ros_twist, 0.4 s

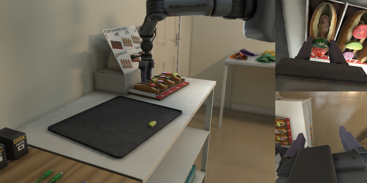R 391 -158 523, 0 0 -100, -50 -87 0, 94. L 401 535 95, 0 0 -100, 62 -78 0, 45. Base. Camera -1037 1004 529, 91 -26 -32, -28 -96 0

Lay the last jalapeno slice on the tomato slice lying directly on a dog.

right_twist: {linear: {x: 0.000, y: 0.000, z: 0.000}, angular: {x: 0.00, y: 0.00, z: 0.00}}
right_gripper: {position: 0.094}
left_twist: {linear: {x: 0.000, y: -0.001, z: -0.047}, angular: {x: 0.00, y: 0.00, z: -0.02}}
left_gripper: {position: 0.057}
cmd_vel: {linear: {x: 0.000, y: 0.000}, angular: {z: 0.000}}
